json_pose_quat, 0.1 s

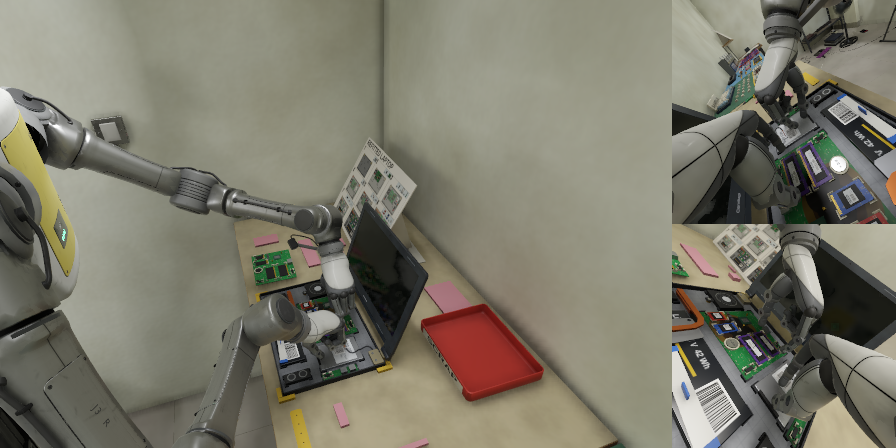R 518 -148 878, 9 2 -100, 98 18 9, 5, tips 16 35 134, 17 66 136, 7 47 80, -11 43 71. L 589 -75 894, -1 -1 -100, 20 98 -1, 37, tips 13 -14 134, 16 -88 136, 7 -47 80, -11 -43 71. Base. Camera 248 -741 1602, 40 75 -52, 86 -50 -6
{"right": {"position": [0.518, -0.148, 0.878], "rotation": [0.030, 0.640, 0.767, 0.036], "gripper": 0.005, "thumb": [0.016, 0.035, 0.134], "index": [0.017, 0.066, 0.136], "middle": [0.007, 0.047, 0.080], "ring": [-0.011, 0.043, 0.071]}, "left": {"position": [0.589, -0.075, 0.894], "rotation": [0.005, -0.100, -0.995, 0.006], "gripper": 0.037, "thumb": [0.013, -0.014, 0.134], "index": [0.016, -0.088, 0.136], "middle": [0.007, -0.047, 0.080], "ring": [-0.011, -0.043, 0.071]}, "base": [0.000, 0.000, 0.000]}

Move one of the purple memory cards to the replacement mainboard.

{"right": {"position": [0.517, -0.149, 0.869], "rotation": [0.032, 0.640, 0.767, 0.037], "gripper": 0.010, "thumb": [0.015, 0.030, 0.136], "middle": [0.007, 0.047, 0.081], "ring": [-0.011, 0.043, 0.072]}, "left": {"position": [0.592, -0.075, 0.887], "rotation": [0.002, -0.096, -0.995, 0.006], "thumb": [0.012, -0.015, 0.134], "index": [0.016, -0.087, 0.135], "middle": [0.006, -0.047, 0.080]}}
